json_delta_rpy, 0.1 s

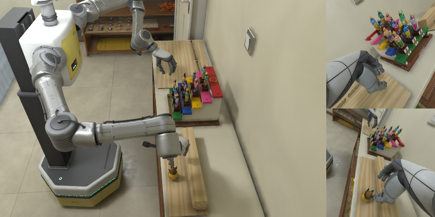R 638 -500 132, 0 1 -100, 40 91 1, 49, tips 13 18 134, 25 83 136, 7 83 136, -11 84 131. L 589 122 102, 20 -6 -98, -93 31 -21, 27, tips 15 -29 134, 25 -72 135, 6 -73 135, -11 -73 131. Base. Camera 605 -1189 1045, -2 73 -68, 100 4 1

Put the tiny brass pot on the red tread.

{"right": {"position": {"x": -0.9, "y": -2.4, "z": -8.5}, "rotation": {"roll": 0.3, "pitch": 0.1, "yaw": 0.2}, "grip": 0.48}}
